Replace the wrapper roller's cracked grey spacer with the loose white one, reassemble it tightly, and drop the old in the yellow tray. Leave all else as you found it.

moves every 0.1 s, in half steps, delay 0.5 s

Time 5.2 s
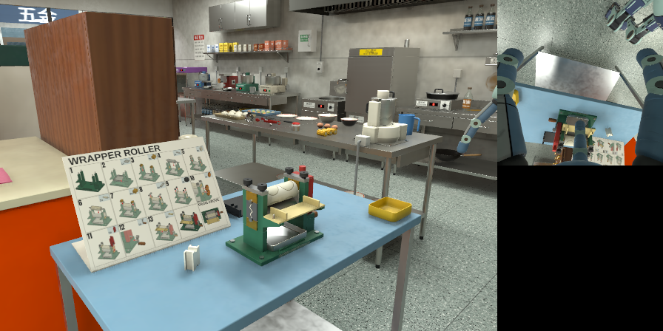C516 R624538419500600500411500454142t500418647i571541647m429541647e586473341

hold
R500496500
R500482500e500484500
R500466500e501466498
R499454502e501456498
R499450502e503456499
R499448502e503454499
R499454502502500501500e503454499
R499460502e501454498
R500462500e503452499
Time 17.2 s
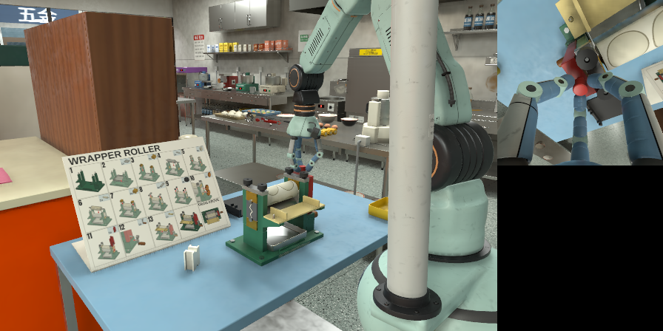C516 R540571511499600500405499532018t500485647i515509647m485509647e569454450

Rt500519489i478487484m523486484
Ri478487485
hold
Rm523487485
hold
hold
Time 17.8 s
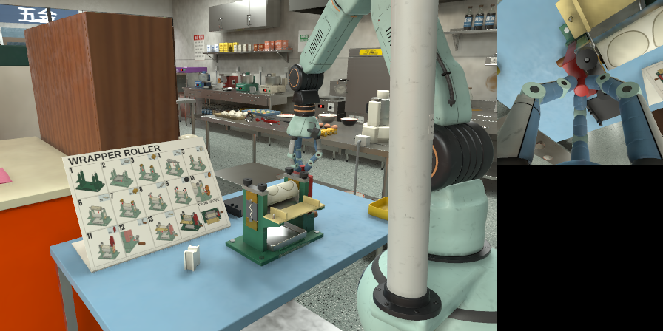C516 R540571511499600500405499532013t500488646i513508646m486508646e569454450

R503498503500500502500
R505496505497500505500
R507490506494500507500
R507486506495500505500
R505478503
R503468503498500501500
R501450502
R501438502
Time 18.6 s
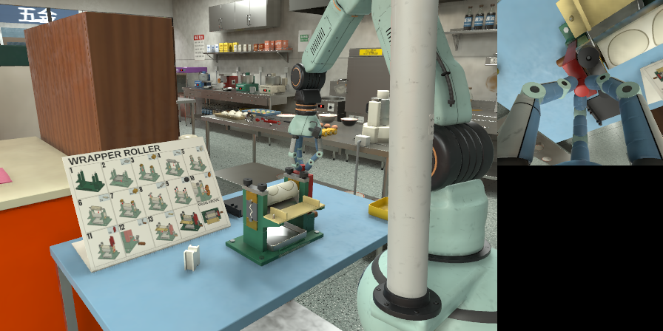C516 R541570512496600497405497532013t500488646i513508646m486508646e570454451

R501428502
R504426501
R503424503
R503428505
R505438512
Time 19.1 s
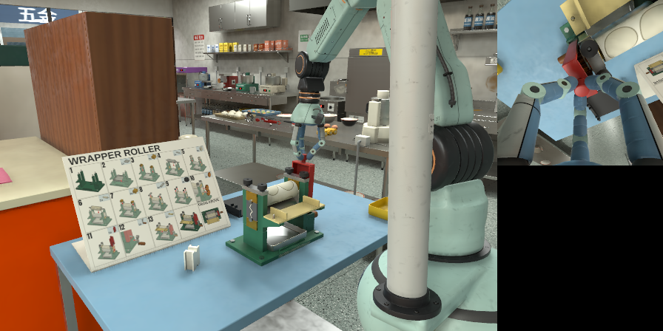C516 R542557513495600496405496532013t500488646i513508646m486508646e572452447

R508450525
R515482549500500498500
R522516569
R527538583
R530550588502500499500
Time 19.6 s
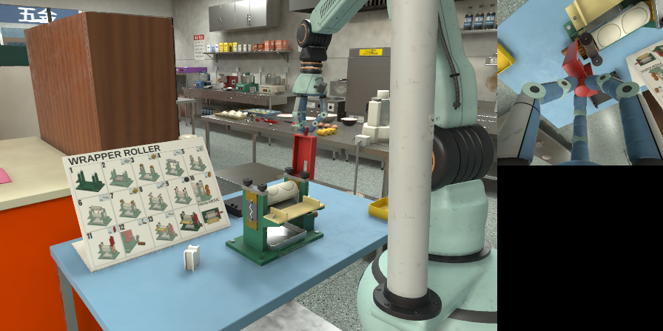C516 R543540514495600496405496532013t500488646i513508646m486508646e575449440

R531556586
R530558588502500499500
R530558588504500499500
R530558588505500497500
R528554587
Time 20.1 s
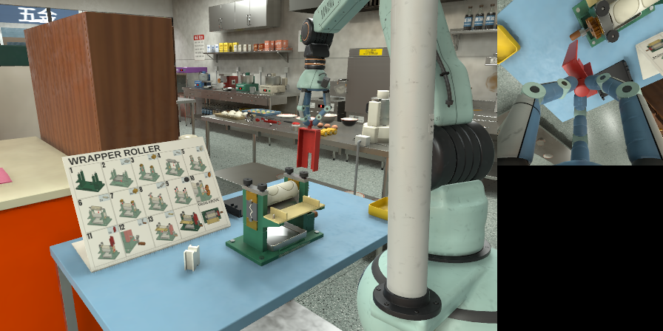C516 R549543532496600496405497532013t500488646i513508646m486508646e574455455

R528554587
R530558588502500499500
R529560585505500497500
R525566574
R519570558
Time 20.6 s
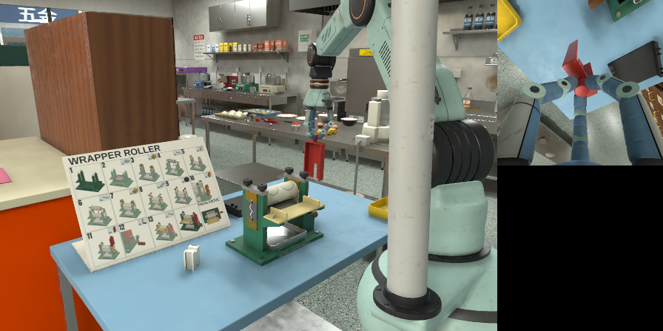C516 R557559556498600497405499531013t500488646i513508646m486508646e574470476

R512564536
R504554517
R501536504t500517490i477488485
R500526500t500513493i483491490m518490489
R500512500t500504498i494497497m507496497
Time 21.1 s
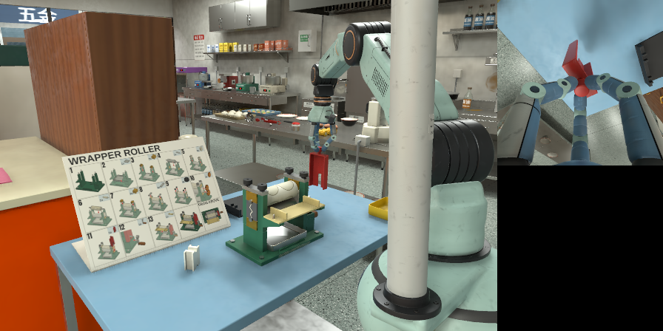C516 R565577578499600498405500531013t500488646i513508646m486508646e576492494

Rt500499500i501500500m499500500
Rt500497500i503501500m497502500
Rt500495500i504502500m496502500
Rt500490500i507504500m493504500
Ri505503500m495503500
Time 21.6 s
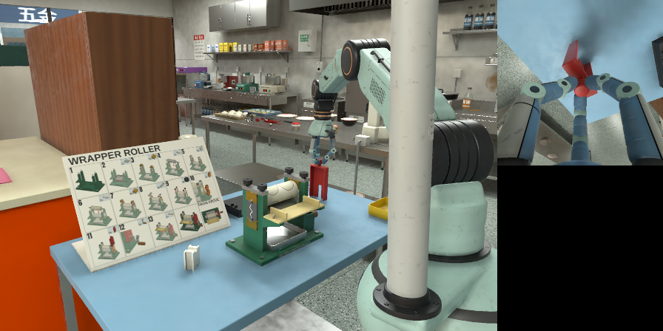C516 R565585579499600499405499531014t500487646i514508646m486508646e576497497

Rt500495500m498501500
hold
hold
R500478500500502498500t500497500i502502500m497501500
R499452498500508498500
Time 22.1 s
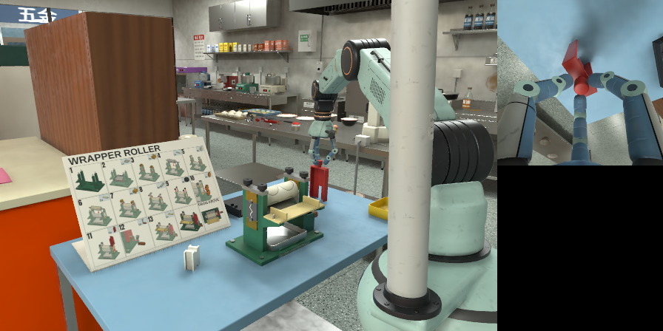C516 R565585579499600499405499531032t500477646i521512646m479512646e576497497

R494434482500530500500
R488434464500554500500
R480446440500574500500
R472460419500586500500
R472474413498592500500
R474482413498596500500
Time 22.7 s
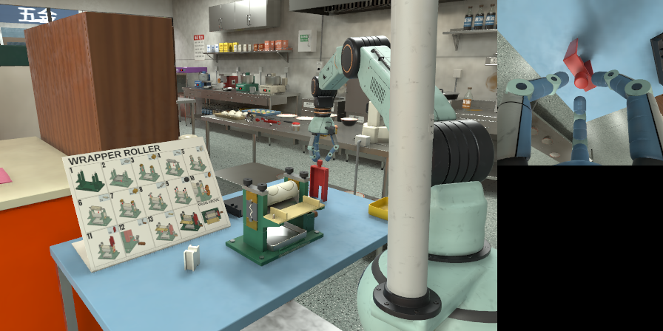C516 R565578578500600500407500537036t500474646i522513646m477513646e576492494

R474486420498596500500
R474486422498596500500
R475488424500594500500
R475488424500594500500
R476488422498596500500
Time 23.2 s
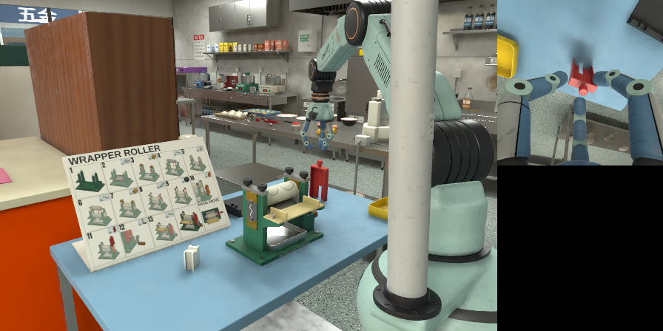C516 R558566557500600500466499594038t500473646i523514646m476513646e573471478

R475488424498596500500
R474486422500596500500
R473486417500598502500
R472486413500598502500
R472490413500594500500
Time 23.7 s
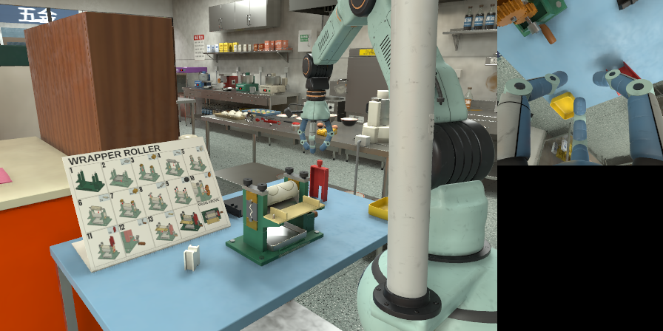C516 R552563538500600501545499589038t500473646i523514646m476513646e572459462

R472502419498582500500
R476516430498568500500
R485530453498552500500
R493536478500536502500
R498524493500518502500
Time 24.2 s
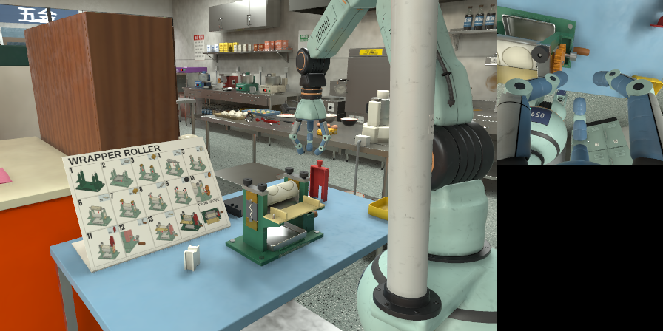C516 R544560513500600501599500511038t500473646i523514646m476513646e572451445

R500508498
hold
hold
R500516502
R499530504
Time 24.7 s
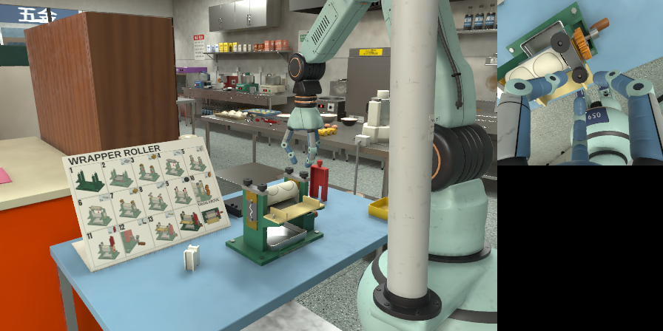C516 R540566502500600500595500469038t500473646i523514646m476513646e572450441

R500530502
R500524502500502500500
R500514500
R500504500500500500500
hold
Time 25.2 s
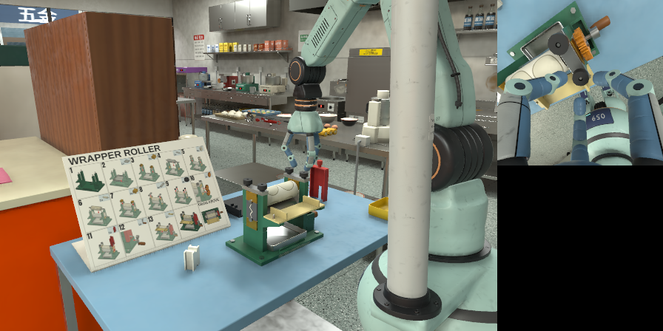C516 R540569502500600500595500469038t500473646i523514646m476513646e571451443

Rt500505500i497498500m504498500
hold
hold
Rt500505500i497498500m504498500
Rm504498500
Rt500505500i497498500
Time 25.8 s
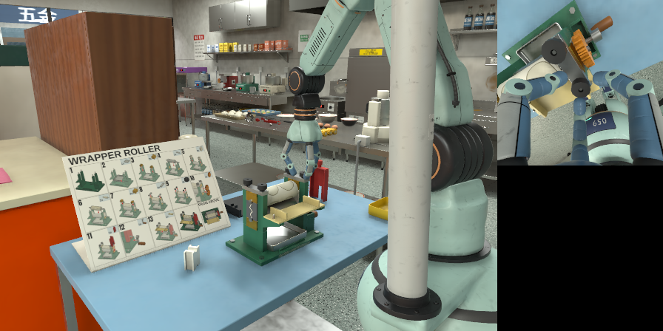C516 R540573502500600500595500469038t500473646i523514646m476513646e570452445

Rt500505500i497498500m504498500
Rt500505500m500501500
Rt500499500i497498501
Rt500503498i498498499m504498498
Rt500506497i494496497m509494496
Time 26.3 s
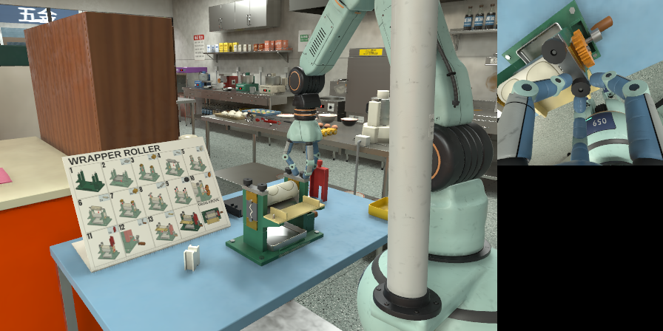C516 R540573502500600500595500469025t500481646i519511646m482510646e570452445

Rt500507497i493496496m510494496
Rm508495497
Ri494497497
hold
Ri494498497
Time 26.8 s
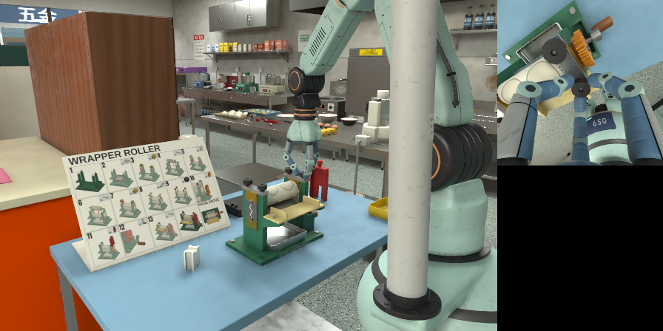C516 R540573502500600500595500469021t500483646i516509646m483510646e570452445

hold
R500500500500492500500t500507497i492497496m509493495
R500500500500454500500t500510495i488495494m513491493
R500500500500414500500i488494494
R500500500500396500500t500511495m514493493
R500498498500394500500i491492494m516494492
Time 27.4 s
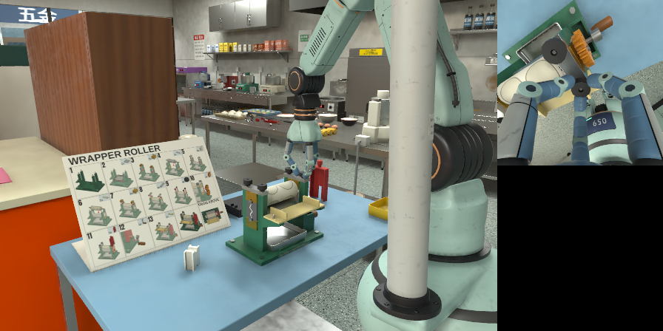C516 R540573502500600500595500469020t500484646i516509646m483510647e570452445

R502498499500390500500m517494492
R502500500500392500500t500513494i489491493m518493491
R502500500500390500500t500514493i486491492m520491490
R501498502500392500500t500515492m520491489
R501498502500392500500
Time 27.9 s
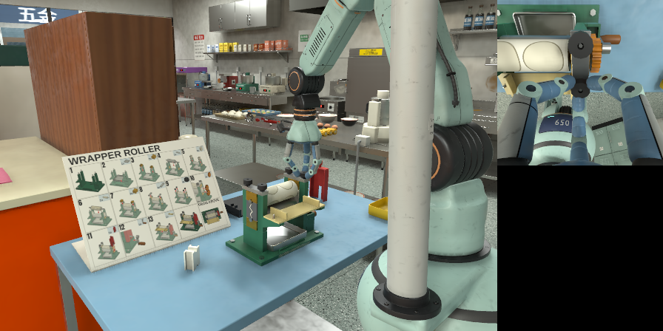C516 R540573502500600500592500540019t500484646i514510645m482508646e570452445

R501500502500392500500
R501498504500392500500
R501498504500392500500
R499498504500392500500
R499498504500390500500
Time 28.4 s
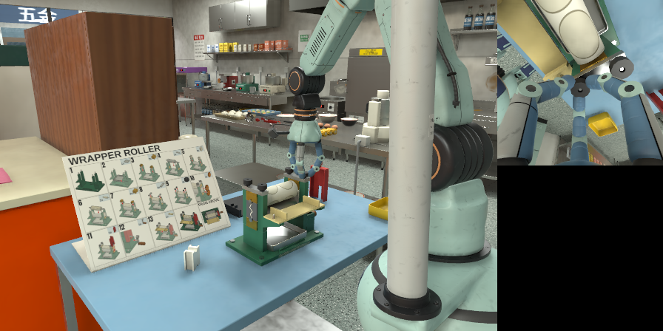C516 R540573502500600500513500599018t500484646i515508645m483508646e570452445

R499498506500390500500
R497498505500392500500
R497500503500392500500
R497498503500390500500
R497498503500390500500
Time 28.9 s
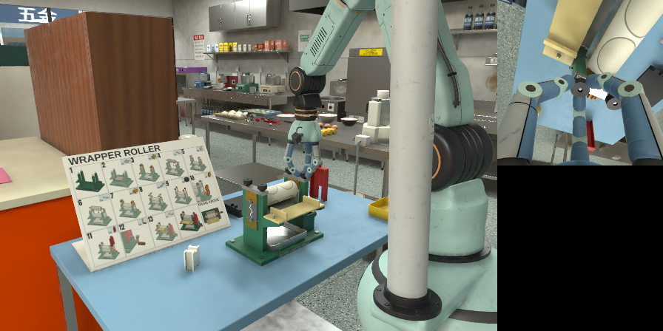C516 R540573501500600500417500556018t500484646i515508645m484508646e570451445

R497500503500394502500
R495498503500390502500i484493491m518490490
R495498503500390500500
R496500501500394500500
R496498501500394500500t500512495i487495494m513492493
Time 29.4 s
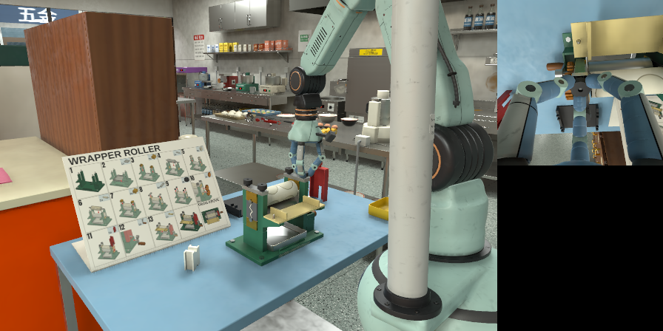C516 R541573502500600500409500459018t500484646i516508645m484509646e570452445

R496498501500390502500t500504498i496498498m505497498
R496498499500398502500t500499500i501500500m499501500
R498500500500436500500t500497500i503501500m497502500
R498500500500480500500t500496500i503502500m496502500
hold
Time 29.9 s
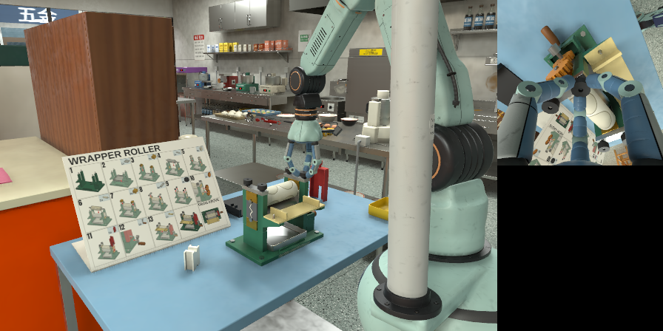C516 R541573502500600499477500403019t500484646i516508645m484509646e570452445

Rt500498500i502501500m499501500
R500500500502508500500t500497500i500501500
R500500500502546500500i500501500m500501500
R500500500500588500500i500501500
R500500500500608500500t500499500
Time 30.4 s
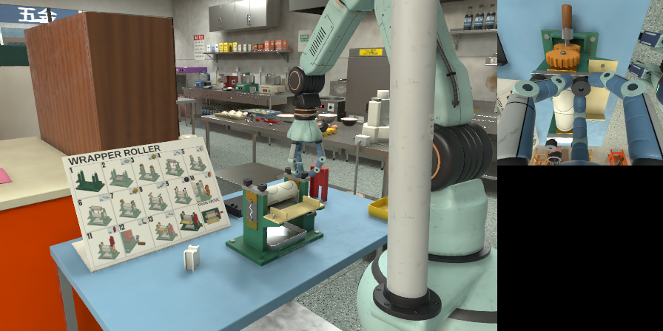C516 R540572502500600499525499403027t500480646i519510646m480511646e570452445

R500500500500610500500m499500500
R500500500500612500500
R500500500500612500500
R500500500500612500500i501500500
R500500500500610500500
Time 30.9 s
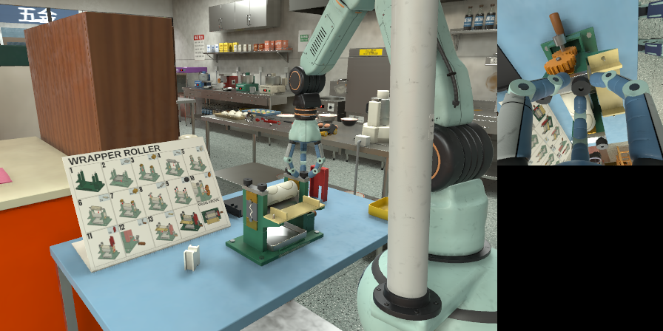C516 R540573502500600500472500404030t500477646i520511646m480512646e570452445

R500500500500610500500
R500500500500610500500
R500500500500612500500
R500500500500610500500
R500500500500610500500
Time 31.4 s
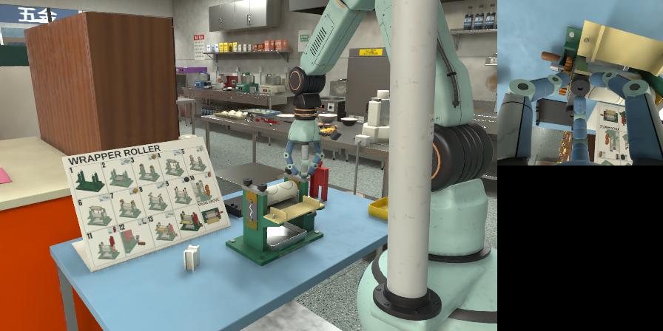C516 R540573502500600500401500487031t500476646i521511646m479512646e570452445

R500500500500610500500
R500500500500610500500
R500500500500610500500
R500500500502610500500
R500500500502612500500
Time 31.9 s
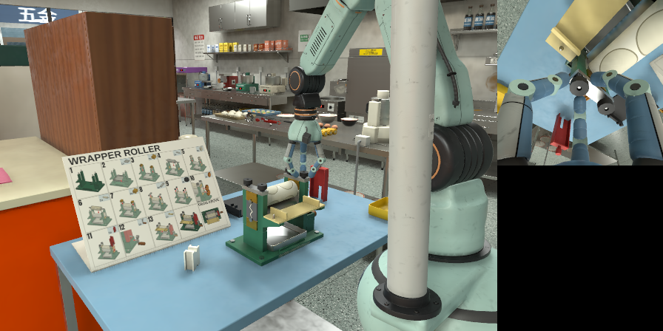C516 R540573502500600500439500579031t500476646i521511646m479512646e570452445

R500500500500612500500
R500500500500610500500
R500500500500612500500
R500500500500610500500
R500500500500612500500
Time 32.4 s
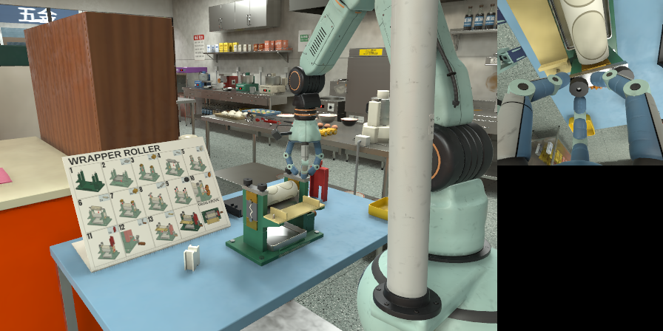C516 R540573502500600500538500593031t500476646i521511646m479512646e570452445

R500500500502612500500
R500500500502612500500
R500500500500612500500t500505500i497499500m504498500
R500500500500610500500
R500500500500606500500m504498500
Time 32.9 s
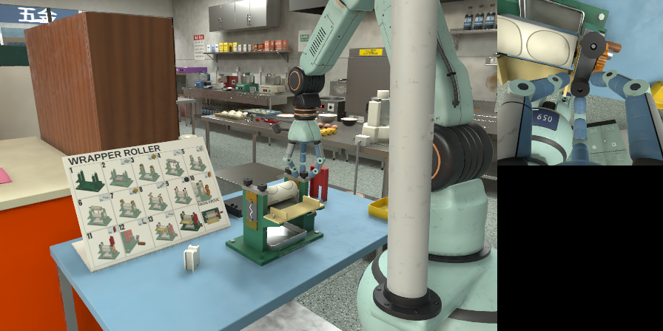C516 R540573502500600500599500514031t500476646i521511646m479512646e570452445

R500500500500566500500t500505500i497498500m504498500
Ri497498501m499500500
Rt500502500i497498501m499500500
R500500500500500500500i499499499m503497498
Rt500505498i495497497m509495497
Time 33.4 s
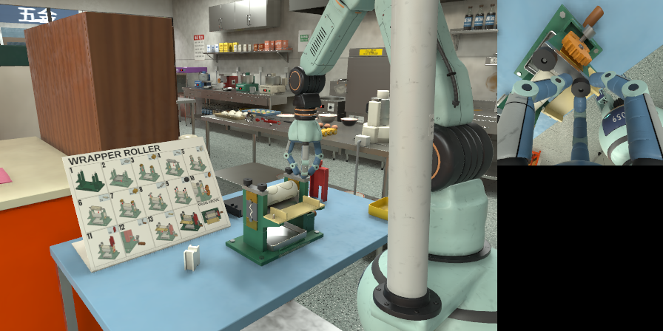C516 R540573502500600500570500429025t500481646i518511646m482511647e570452445

R500500500500492500500t500504498m507496498
R500500500500454500500t500505497i494497497
R500500500500412500500t500506497i493496497m507496497
R500500500500394500500i493495496m509496496
R500498500500388500500t500507497i492494496m510495495
R500498502500388500500t500508497i492493495m511495495
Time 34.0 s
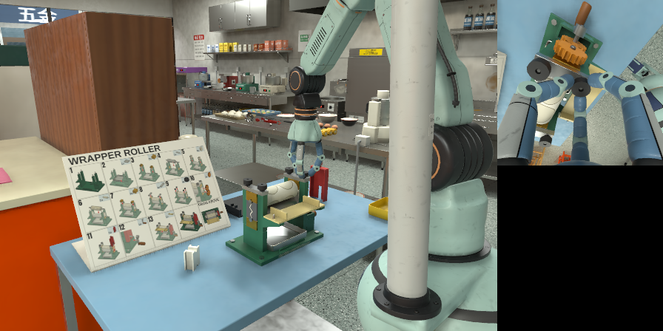C516 R540573502500600500564500423021t500483647i517510646m483510647e570452445

R500500502500386500500i491493495m512495495
R500498502500388500500t500508496
R500498502500390500500
R500500502500388500500
R500498502500388500500
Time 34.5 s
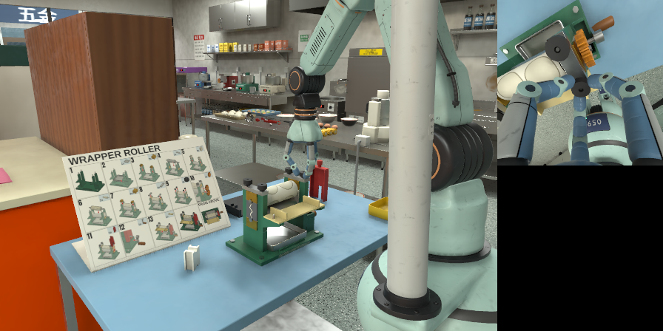C516 R540573502500600500600500507020t500484646i516510646m483509647e570452445

R499498504500388500500
R499500504500388500500
R499498504500388500500i493493496
R500498502500388502500
R500498502500388502500
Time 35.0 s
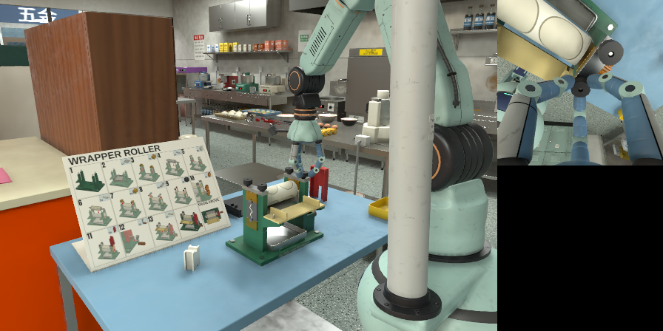C516 R540572502500600500544500590020t500483646i516509646m483509647e570452445

R498498501500390500500
R498500501500390500500
R498500501500390500500
R498498501500390500500
R498498501500390500500
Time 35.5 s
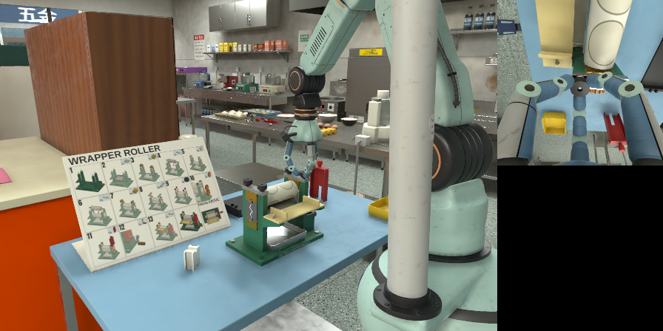C516 R540572502500600500443500582020t500483646i517508646m484509647e570451445

R498500501500388500500
R498500500500388500500i490495495m509496495
R498498500500390500500
R500498500500390500500
R500498500500388500500
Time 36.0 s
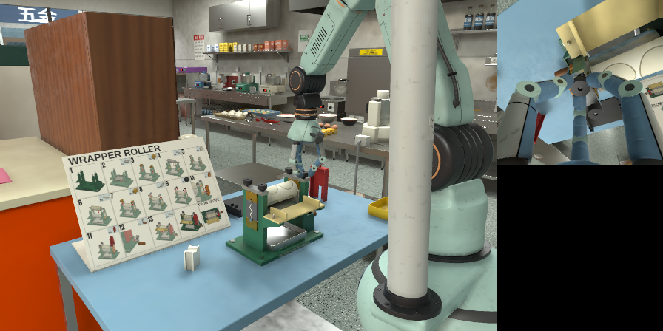C516 R540572502500600500400500493020t500483646i517507646m485509646e570451445

R498498500500386500500t500507497i492496496m506496497
R498498500500388500500t500502499i498498499m502498499
R500498500500398500500t500498500i501500500m499500500
R500500500500436500500t500496500i503501500m498502500
R500500502500478500500t500495500i504501500m497502500
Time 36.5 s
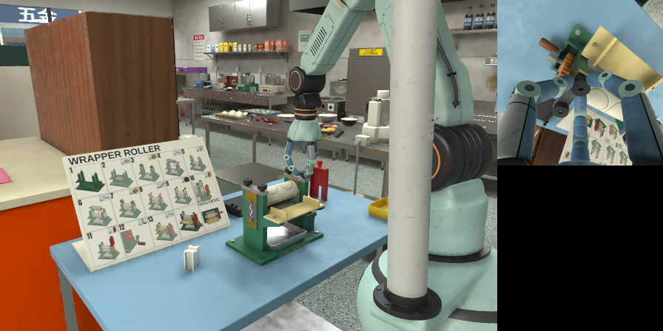C516 R540572502500600500447500415020t500483646i517508646m485509646e570451445

hold
Rt500498500
R500500498500508500500t500499500i500501500m498501500
R500500498500546500500t500499500
R500500500500588500500i499502500
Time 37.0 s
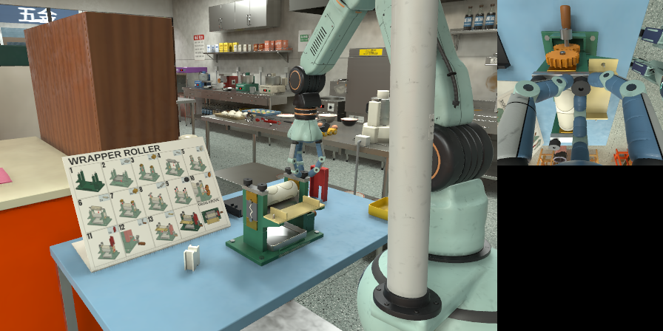C516 R540572502500600500525500403025t500480646i520510646m483510646e570452445

R500500500500608500500
R500500500500610500500
R500500500500612500500
R500500500500612500500
R500500500500612500500
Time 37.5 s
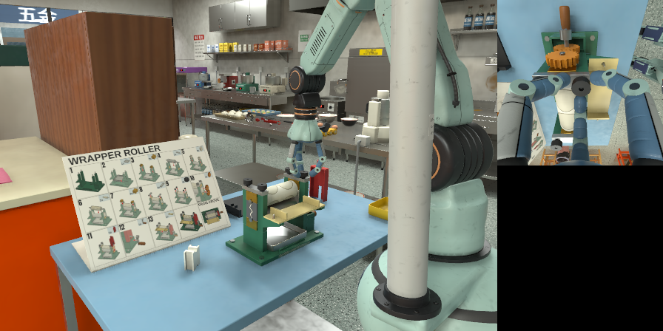C516 R540572502500600500491500400031t500477646i521511646m480512646e570452445

R500500500500612500500
R500500500500612500500
R500500500500614500500
R500500500500612500500
R500500500500610500500
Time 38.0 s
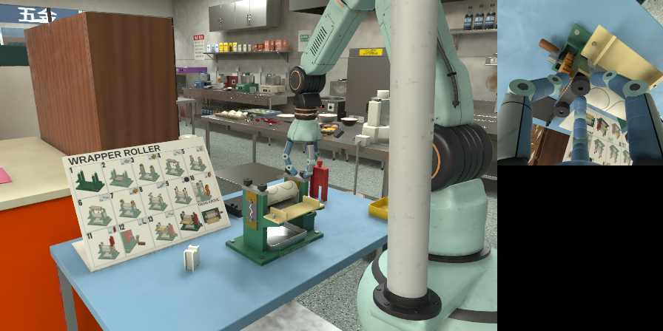C516 R540572502499600500415500448031t500477646i521512646m480512647e570451445

R500500500500612500500
R500500500500610500500
R500500500500612500500
R500500500500612500500
R500500500500612500500
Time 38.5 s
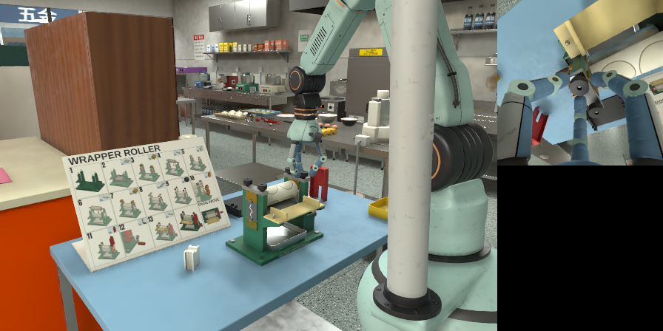C516 R540572502500600500412500548031t500477646i521512646m480512647e570451445

R500500500500610500500
R500500500502610500500
R500500500502610500500
R500500500500612500500
R500500500500612500500
